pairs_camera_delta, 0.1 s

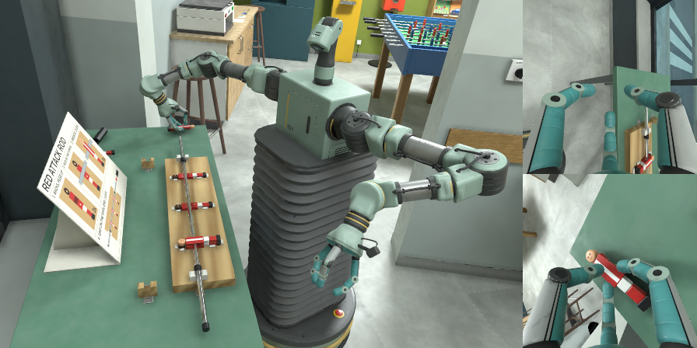R -370 -225 1917, 47 64 61, -83 56 4, 26, tips 0 -18 143, 21 8 145, -21 9 145. L 151 261 984, -49 86 -13, -39 -34 -86, 49, tips 0 32 147, 28 -16 147, -28 -16 147. Base. Camera 1695, 6 -85 -53

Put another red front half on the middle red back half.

R: position x=+11 y=-29 z=-15 rotation rx=+0.0 ry=+0.0 rz=-0.1 grip=-15 thumb thumb_x=+0 thumb_y=-1 thumb_z=+1 index index_x=-8 index_y=-1 index_z=-3 middle middle_x=+7 middle_y=-1 middle_z=-3 | L: position x=+0 y=+0 z=+0 rotation rx=+0.1 ry=+0.0 rz=+0.1 grip=+1 thumb thumb_x=+0 thumb_y=+0 thumb_z=+0 index index_x=+1 index_y=+0 index_z=+0 middle middle_x=-1 middle_y=+0 middle_z=+0 | base forward=+0 left=+0 turn_left=+0.0
